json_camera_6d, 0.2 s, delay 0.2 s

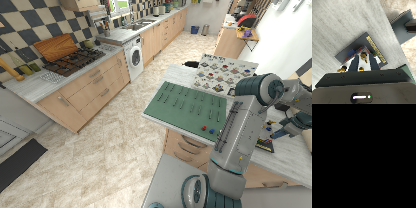R 676 172 583, 0 65 76, -84 42 -35, 30. Base. Camera 669, 0 -65 -76
{"arm": {"position": [0.676, 0.172, 0.583], "rotation": [0.546, 0.637, -0.544, -0.838, 0.415, -0.354], "gripper": 0.030}, "base": [0.000, 0.000, 0.000]}

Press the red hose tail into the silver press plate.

{"arm": {"position": [0.669, 0.147, 0.557], "rotation": [0.590, 0.614, -0.525, -0.807, 0.449, -0.384], "gripper": 0.030}, "base": [0.000, 0.000, 0.001]}
